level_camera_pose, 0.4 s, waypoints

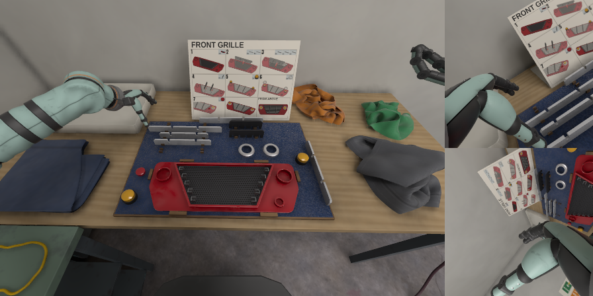R 327 86 269, -50 -62 60, -50 77 39, 81, tips 13 -10 103, 18 89 104, 3 90 105. L -238 391 463, 32 94 10, -2 11 -99, 81, tips 13 10 103, 18 -89 104, 3 -90 105. Base. Head 0 41. Camera 540, 0 78 62, 100 0 0
R582521317450438560450577539081t500500500i500500500m500500500 L440598366532594510498511401081t500500500i500500500m500500500 B500500500 E500500

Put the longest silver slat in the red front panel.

R585519341513448584407464492081 L440598366532594509498511401081
